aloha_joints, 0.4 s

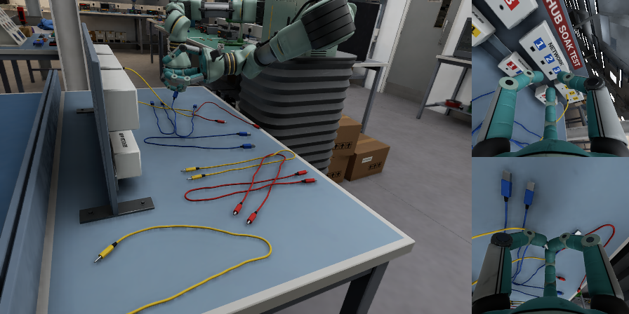R joints 88 30 -99 108 -124 97 64, 461 -113 66, 0 0 -100, -96 27 0, 6, tips 0 -15 132, 4 2 127, -12 7 133. L joints 94 50 -124 134 8 -94 -38, 571 199 215, 99 -14 -10, 10 -1 99, 26, tips 0 21 146, 18 -11 146, -18 -10 146. Torso joints 399. Base. Camera 766 1017 384, -41 -79 -46, -90 42 8
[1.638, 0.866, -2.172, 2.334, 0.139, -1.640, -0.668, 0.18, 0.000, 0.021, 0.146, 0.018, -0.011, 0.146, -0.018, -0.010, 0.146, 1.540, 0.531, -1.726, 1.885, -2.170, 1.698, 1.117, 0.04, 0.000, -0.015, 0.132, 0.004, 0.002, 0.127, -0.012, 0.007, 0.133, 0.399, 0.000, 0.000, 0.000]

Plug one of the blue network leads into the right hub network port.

[1.637, 0.866, -2.171, 2.335, 0.140, -1.641, -0.668, 0.18, 0.000, 0.022, 0.146, 0.019, -0.011, 0.146, -0.018, -0.010, 0.146, 1.464, 0.581, -1.762, 1.896, -2.233, 1.635, 1.126, 0.00, 0.000, -0.007, 0.127, 0.003, 0.001, 0.126, -0.006, -0.004, 0.125, 0.399, 0.000, 0.000, 0.000]
